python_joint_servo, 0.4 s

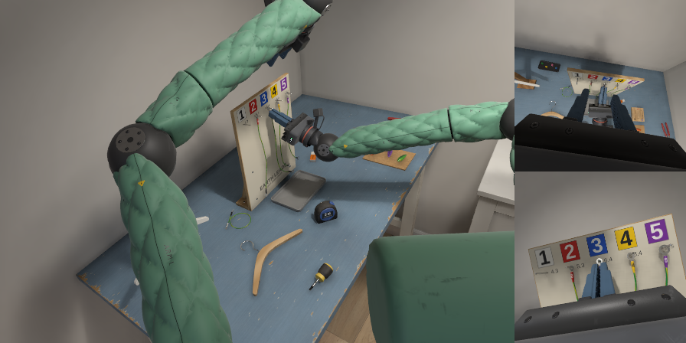R joints 104 44 -117 97 -59 -43 -24, 985 -153 326, 78 51 36, 55 -84 0, 4. L joints 114 5 -82 72 -112 104 87, 888 -145 543, 61 23 -76, 43 -90 7, 40. Torso joints 579. Base. Camera -14 202 891, 78 -21 -60, -35 -93 -13
right.servo_j([1.809, 0.768, -2.036, 1.695, -1.037, -0.746, -0.411])
right.gripper.move(0.004)
left.servo_j([1.993, 0.083, -1.425, 1.248, -1.954, 1.812, 1.518])
left.gripper.move(0.040)
torso.move(0.579)
base.move(0.000, 0.000, 0.000)

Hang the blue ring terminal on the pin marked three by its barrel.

right.servo_j([1.807, 0.764, -2.035, 1.692, -1.036, -0.748, -0.412])
right.gripper.move(0.000)
